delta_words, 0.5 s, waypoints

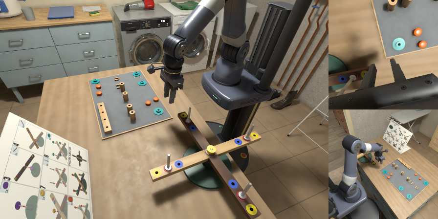R 30 494 618, -7 100 -3, -45 0 89, 36. Base. Camera 636, 1 67 74, 100 -2 0

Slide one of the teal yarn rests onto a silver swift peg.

R left 46 down 89 away 51 tipaway 2 ccw 3 tipright 4 B500500500
